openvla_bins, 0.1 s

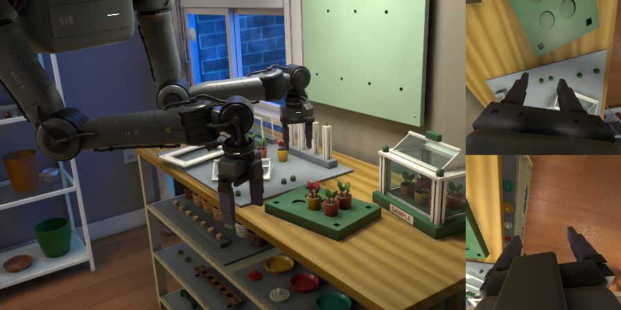R 23 116 1105, 7 94 32, -59 30 -75, 94. L 198 -31 1566, 7 95 32, -99 10 -6, 58. Base. Camera 643, -7 -94 -32

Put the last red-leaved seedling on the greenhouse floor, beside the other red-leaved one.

128 128 128 128 128 128 255 126 123 147 128 124 126 157 128 128 128
